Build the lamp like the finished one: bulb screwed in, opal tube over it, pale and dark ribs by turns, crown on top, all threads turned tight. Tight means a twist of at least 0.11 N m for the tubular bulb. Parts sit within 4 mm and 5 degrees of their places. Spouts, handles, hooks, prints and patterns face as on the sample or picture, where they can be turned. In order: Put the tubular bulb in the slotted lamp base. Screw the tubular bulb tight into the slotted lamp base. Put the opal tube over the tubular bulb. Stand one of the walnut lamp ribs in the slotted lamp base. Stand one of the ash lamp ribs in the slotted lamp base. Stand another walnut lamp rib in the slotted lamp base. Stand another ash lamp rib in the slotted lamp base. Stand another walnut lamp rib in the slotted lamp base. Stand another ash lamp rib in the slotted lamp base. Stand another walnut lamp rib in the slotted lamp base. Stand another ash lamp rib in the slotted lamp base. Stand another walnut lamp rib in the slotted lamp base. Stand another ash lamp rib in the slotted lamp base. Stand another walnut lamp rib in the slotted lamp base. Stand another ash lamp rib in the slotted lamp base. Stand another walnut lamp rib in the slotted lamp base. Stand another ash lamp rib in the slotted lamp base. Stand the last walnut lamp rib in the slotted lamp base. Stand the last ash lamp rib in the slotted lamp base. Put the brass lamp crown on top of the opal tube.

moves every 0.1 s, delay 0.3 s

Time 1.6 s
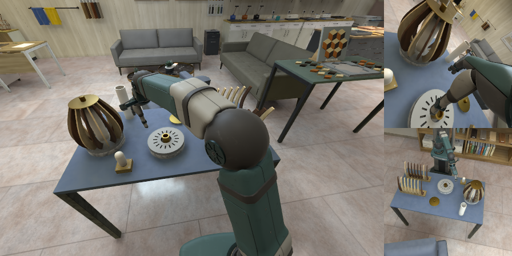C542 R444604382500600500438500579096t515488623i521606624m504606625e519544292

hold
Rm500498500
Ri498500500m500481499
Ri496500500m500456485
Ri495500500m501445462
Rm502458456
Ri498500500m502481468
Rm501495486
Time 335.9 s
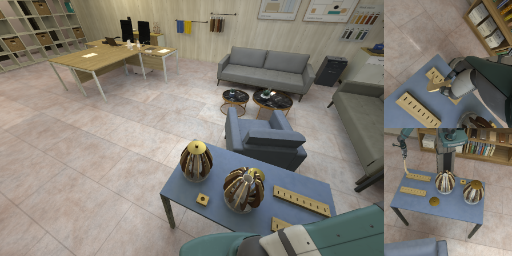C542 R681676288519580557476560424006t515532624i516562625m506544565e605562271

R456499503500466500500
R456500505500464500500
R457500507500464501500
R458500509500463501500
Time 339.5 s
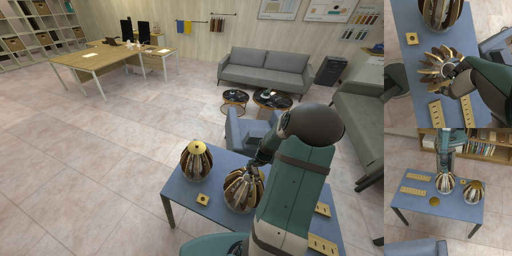C542 R583681349512580441484560578004t516532624i516562625m506541563e564552309

hold
R499501500
R499502500
R499503500
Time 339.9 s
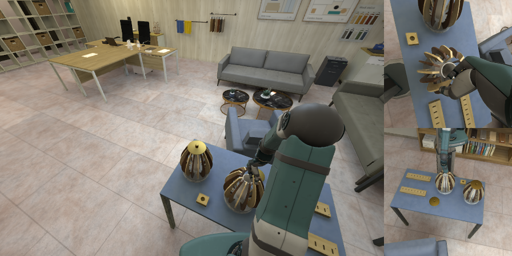C542 R583681349512580441484560578004t516532624i516562625m506541564e564552309

R500503500
R499503499
R499503499
R499504499
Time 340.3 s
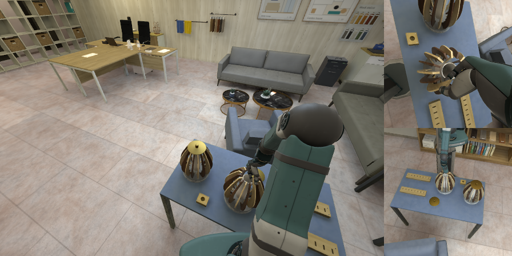C542 R583682349512580441484560578004t516532624i516562625m506541564e564552309

R499504500
R500503500
R500502501
R500502501
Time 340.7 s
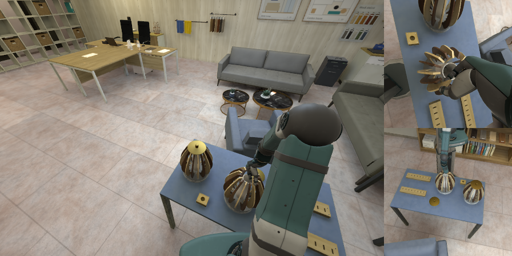C542 R582684349512580441484560578004t516532624i516562625m506541564e564553310

hold
R500502500
R500503500
R500500500
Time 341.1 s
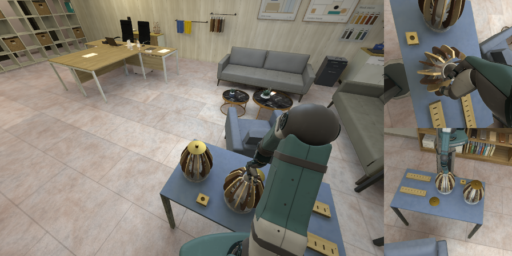C542 R582685349512580441484560578004t516532624i516562625m506541564e564554311

R500500501
hold
hold
hold
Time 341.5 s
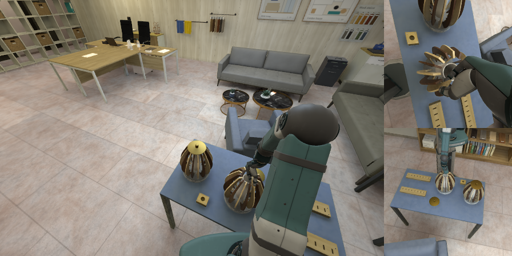C542 R582685350512580441484560578005t516531624i516561625m506541564e564554311

hold
R500501500
R500502499
hold
R501503497
R501504496
R501505494
R500500501
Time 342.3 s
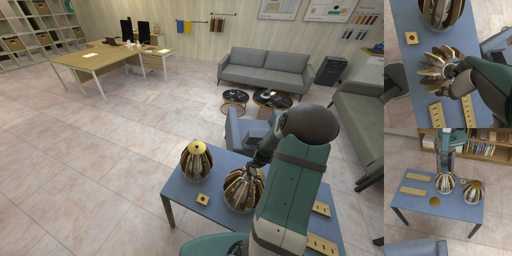C542 R582685350512580441484560578005t516531624i516561625m506541564e564554311

hold
hold
hold
hold
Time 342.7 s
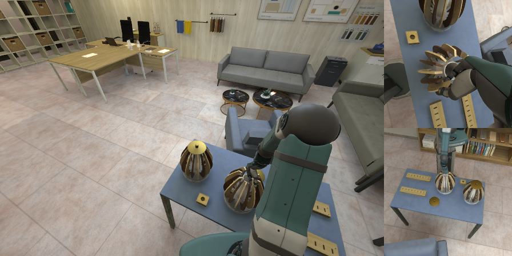C542 R583685349512580441484560578005t516530624i516559624m506541564e564554311

hold
R500499501
R500498501
R500496500
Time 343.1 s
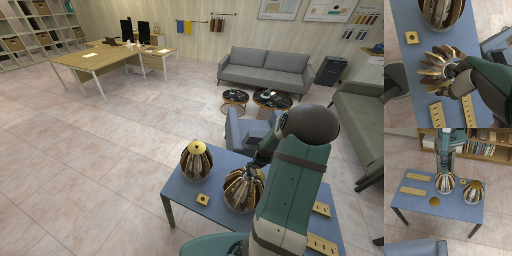C542 R582686349512580441484560578005t516531624i516560625m506541564e564554311

R500496500
R500496500
R500497500
hold
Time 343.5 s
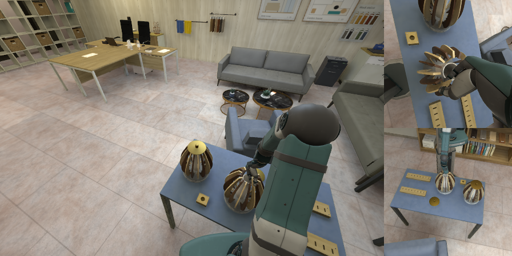C542 R582684349512580441484560578005t516531624i516560625m506541564e564554311

hold
hold
hold
hold
hold
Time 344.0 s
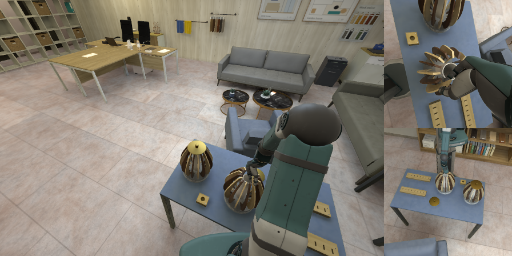C542 R582684349512580441484560578005t516531624i516560625m506541564e564553310

hold
R500501501
R499502502
R499502503
hold
R500501502
R500501502
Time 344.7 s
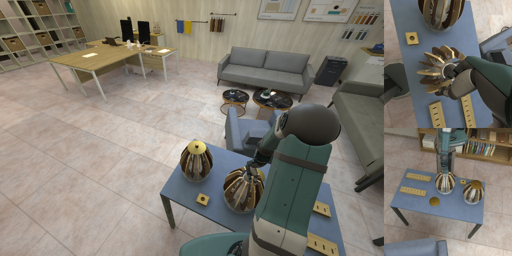C542 R582684350512580441484560578005t516531624i516560625m506541564e564553311

R500502502
R500502501500499500500
R500502501
R500502501
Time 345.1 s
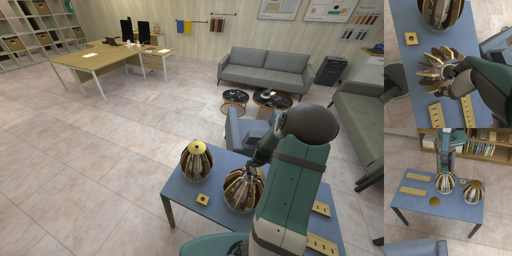C542 R582685351512580441484560578005t516531624i516560625m506541564e564554311

R499501502
R499501502
R499501503
R500502502
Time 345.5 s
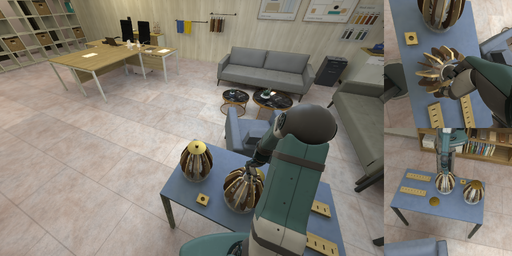C542 R582686351513580441483560578005t516531624i516560625m506541564e564555312

R500503501
R501503499
R501502496
R501501494
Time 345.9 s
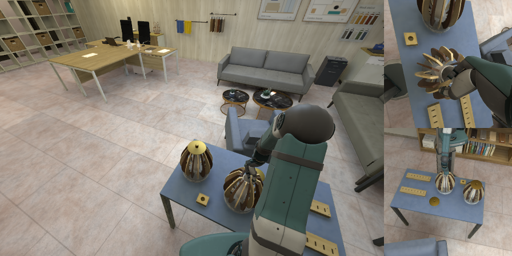C542 R582686352513580441483560578005t516531624i516560625m506541564e564555313

R501500494
R501500494
R501501494
R501501494
